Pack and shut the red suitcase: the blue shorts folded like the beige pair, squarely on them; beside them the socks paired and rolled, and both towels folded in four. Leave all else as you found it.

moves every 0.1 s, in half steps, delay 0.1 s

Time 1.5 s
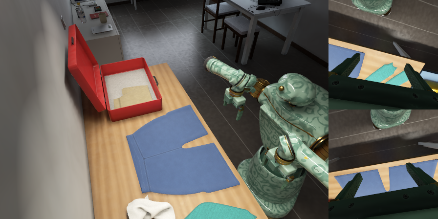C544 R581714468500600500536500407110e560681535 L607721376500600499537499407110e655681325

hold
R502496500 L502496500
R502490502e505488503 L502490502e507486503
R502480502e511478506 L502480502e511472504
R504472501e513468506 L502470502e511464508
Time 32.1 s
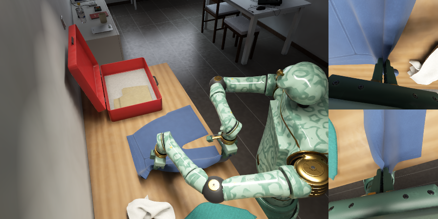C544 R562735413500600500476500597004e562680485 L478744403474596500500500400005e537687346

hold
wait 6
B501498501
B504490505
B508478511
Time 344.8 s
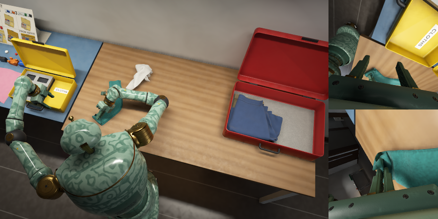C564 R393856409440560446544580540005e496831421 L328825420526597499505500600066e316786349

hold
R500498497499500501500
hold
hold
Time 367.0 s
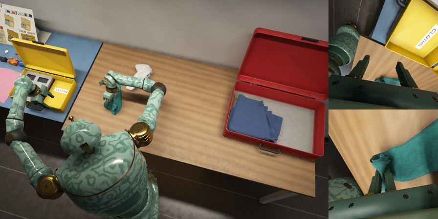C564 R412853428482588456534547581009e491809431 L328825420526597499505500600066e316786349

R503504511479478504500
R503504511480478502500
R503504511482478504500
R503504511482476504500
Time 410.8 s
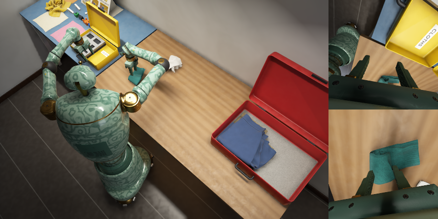C559 R419864554499599489541510590050e478807517 L338843578522597486553500585066e293804523

R493496475527510487497
R493496475527510487500
R494494473525510487500
R494494473525510487500
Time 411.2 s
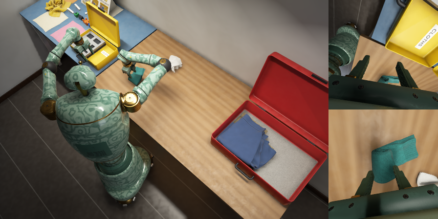C559 R418863548508599510548487587048e480805515 L338843578522597486553500585066e293804523

R494494473527510487500
R496494480520508490500
R497496489510504495500
hold
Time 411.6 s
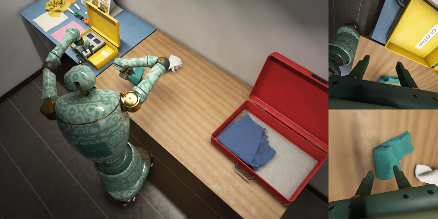C559 R417862543518595527552467579048e478803517 L338843578522597486553500585066e294804523

hold
hold
R503510499500506500500
R504522499500512500500
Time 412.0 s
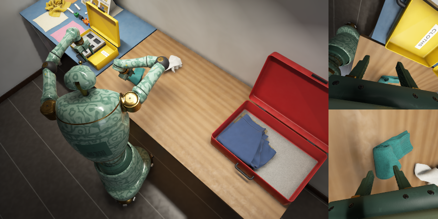C559 R417862543519594528553466578048e478803517 L338843578522597486553500585066e293804523

R504528499500514500500
R503526499500512500500
R501524498500508500500
R499522497
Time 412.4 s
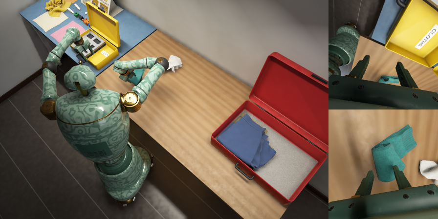C559 R417868543521594526560466573048e477806518 L338843578522597486553500585066e293804523

R499522497
R499522496
R499520497
R499520497
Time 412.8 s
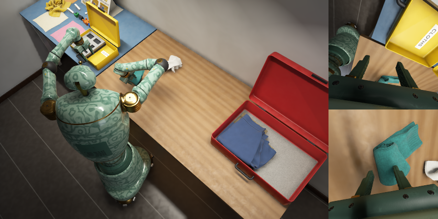C559 R417873543522594526561466572048e476809518 L338843578522597486553500585066e293804523

R499520497
R501520498
R501522498
R499520497
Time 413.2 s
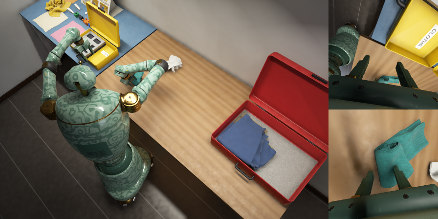C559 R417878543522594526560466572049e476811519 L338843578522597486553500585066e293804523

R499512497
hold
hold
hold
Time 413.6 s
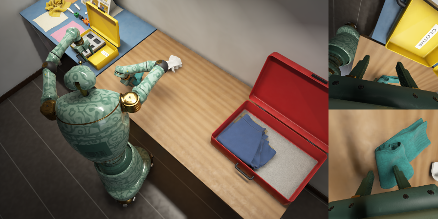C559 R417879542522594527560466572048e476812519 L338843578522597486553500585066e294804523

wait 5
R500510500498500499496
R501512503498500499491
R505512504
R505510504499500502493
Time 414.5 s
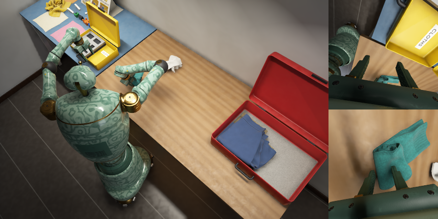C559 R417879543522594526560466572040e475813519 L338843578522597486553500585066e293804523

R505510504
R506510502497500501494
R505512504
R505514504497498501493
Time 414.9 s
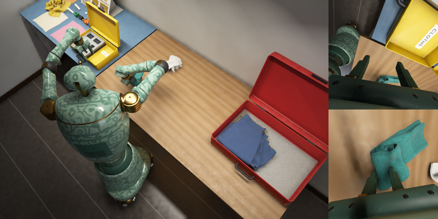C559 R418879544522594527561465572029e476812519 L338843578522597486553500585066e293804523

R505512504
R506514502496500501493
R505516504
R505516504497500501491
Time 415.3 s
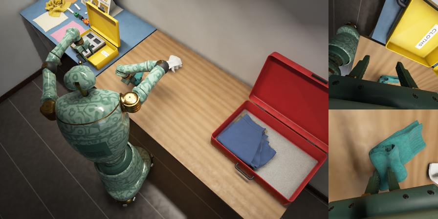C559 R419878545522594527560465572020e477812518 L338842578522597486553500585066e293804523

R505516504
R506518502496500501492
R505518504
R507520504496500501494
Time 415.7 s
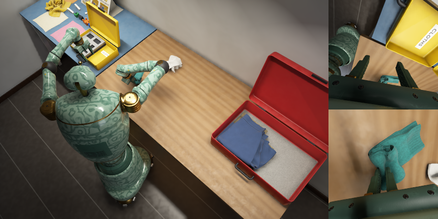C559 R419878545522594527560465572013e477812518 L338842578522597486553500585066e293804523

R507520504497500501494
R507520504497500501494
R507520504
hold
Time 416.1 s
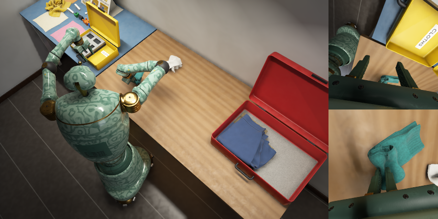C559 R420878546522594527560466572012e477812518 L338842578522597486553500585066e293804523

hold
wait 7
R503512497495500503500
R500504492492500504500
R497496489490500505500
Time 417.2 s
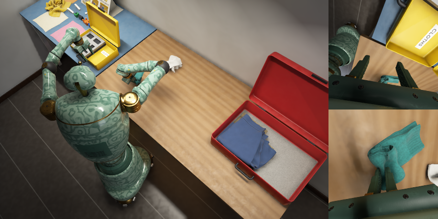C559 R420878546521594526561467572011e478812517 L338842578522597486553500585066e293804523

R495490484489500507500
R491492474491500508500
R491494468492498506500
R492494466492498506500
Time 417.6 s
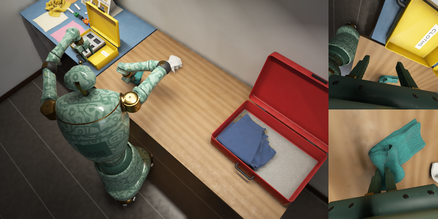C559 R418877543516597520562474574011e479812516 L338842578522597486553500585066e293804523

R492494466492498506500
R490494463492498506500
R490494463492498506500
R490494465492498506500
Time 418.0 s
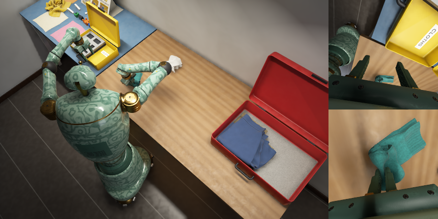C559 R417875535512598515562480576011e481813515 L338842578522597486553500585066e293804523

R492494470492496506500
R497490484489494509500
R499484502484492512500
R503482511482490511500
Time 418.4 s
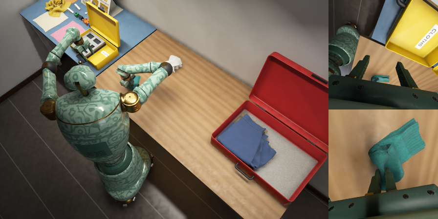C559 R415874530507599509560489579011e483813513 L338843578522597486553500585066e293804523

R502482513482488511500
R502482513484488512500
R502482513484490512500
R503482511484490512500
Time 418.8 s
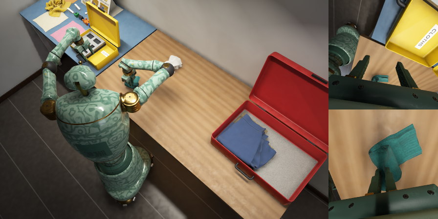C559 R416870532498600496553504584011e485812511 L338843578522597486553500585066e293804523

R505482512482488511500
R505480512482488509500
R502482513484490510500
R502488515484488510500
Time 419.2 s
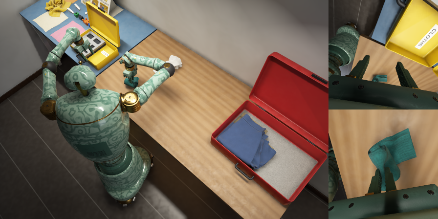C559 R416866535491598482545520587010e485811511 L338843578522597486553500585066e293804523

R505494518483486507500
R505496518484486505500
R504496520486486504500
R504496520486486504500
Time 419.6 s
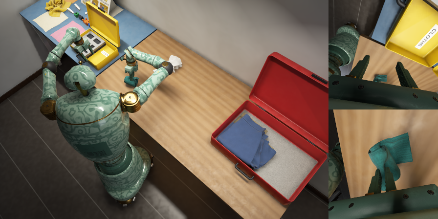C559 R417864539488594469535533587010e483811513 L338843578522597486553500585066e293804523

R504496520486486506500
R506498521486486506500
R507498519486486504500
R503496511
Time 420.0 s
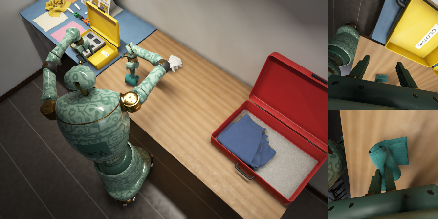C559 R418863544488590458525544586010e478809517 L338843578522597486553500585066e293804523

R499498502497498501500
hold
hold
hold
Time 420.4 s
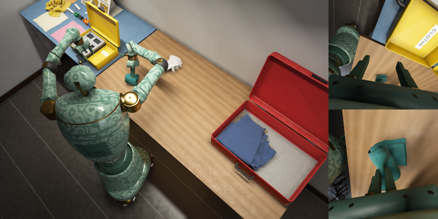C559 R418863545488588454521547585010e476809519 L338843578522597486553500585066e293804523

hold
R502502507496494501500
R504506514489490501500
R503508518487490502500
R503506516489490503500
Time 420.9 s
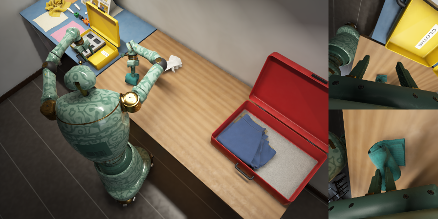C559 R419864547489586451518551584010e473809520 L338843578522597486553500585066e293804523

R503506516489490503500
R503506516489490501500
R503506516489490501500
R505506516489490501500
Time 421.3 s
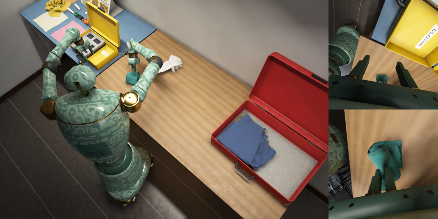C559 R419865550492581442512558580010e466808524 L338843578522597486553500585066e293804523

R504510514491492501500
R503514509491494501500
R502516507491496501500
R501516509491496501500
